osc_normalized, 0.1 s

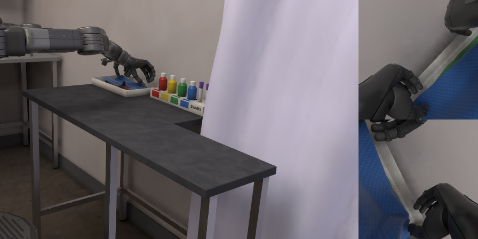R 775 -111 49, 36 -39 -85, 93 24 29, 29, tips 15 24 124, 21 68 125, 4 69 125, -13 67 121, -28 71 109. L 777 69 48, 13 3 -99, -96 24 -11, 29, tips 15 -24 124, 21 -69 126, 4 -68 125, -12 -68 122, -28 -71 109. Base. Camera -440 -1618 445, 66 69 -28, 73 -68 7

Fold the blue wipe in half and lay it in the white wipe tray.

[0.004, -0.001, 0.014, 0.001, -0.012, 0.000, 0.36, 0.000, 0.000, 0.000, 0.000, 0.000, 0.000, 0.000, 0.000, 0.000, 0.000, 0.000, 0.000, 0.000, 0.000, 0.000, 0.002, -0.002, 0.015, 0.001, -0.012, 0.000, 0.35, 0.000, 0.000, 0.000, 0.000, 0.000, 0.000, 0.000, 0.000, 0.000, 0.000, 0.000, 0.000, 0.000, 0.000, 0.000, 0.000, 0.000, 0.000]
